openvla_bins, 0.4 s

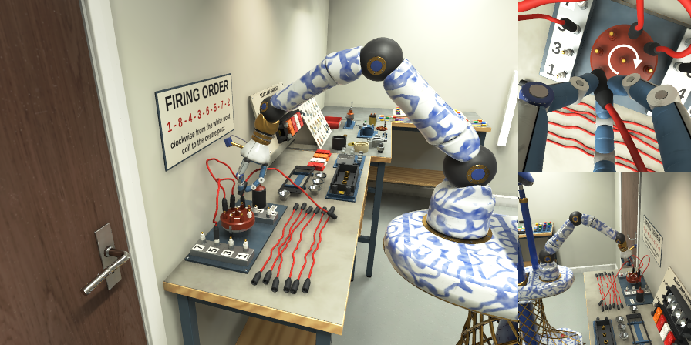R -48 42 1054, -34 90 26, 48 -7 88, 10, tips 0 -15 146, 9 6 146, -11 6 147. Base. Camera 623, -3 -93 -37

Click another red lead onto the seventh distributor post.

125 106 157 176 118 80 59 128 128 128 128 128 128 128 128 128 128 128 128
